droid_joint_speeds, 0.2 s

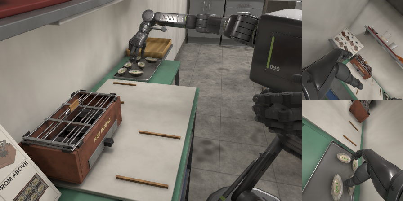R joints 115 110 -105 60 116 -77 -88, 222 -747 938, 9 -17 -98, 85 53 -1, 87, tips 15 -4 125, 24 98 125, 7 98 125, -10 40 66, -22 39 59. L joints 41 30 14 120 78 -88 75, 445 199 1204, 8 -97 -23, -99 -10 7, 96, tips 15 12 123, 21 -106 124, 4 -106 125, -13 -107 122, -28 -104 102. Torso joints 288. Base. Camera 828 411 1397, -45 -75 -49, -86 52 -1

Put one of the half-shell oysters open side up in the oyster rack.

[0.04, -0.03, -0.22, 0.09, 0.16, 0.03, -0.11, 0.09, 0.000, 0.000, 0.000, 0.000, 0.000, 0.000, 0.000, 0.000, 0.000, 0.000, 0.000, 0.000, 0.000, 0.000, 0.000, 0.00, 0.00, 0.00, 0.00, 0.00, 0.00, 0.00, 0.00, 0.000, 0.000, 0.000, 0.000, 0.000, 0.000, 0.000, 0.000, 0.000, 0.000, 0.000, 0.000, 0.000, 0.000, 0.000, 0.000, 0.000, 0.000, 0.00]
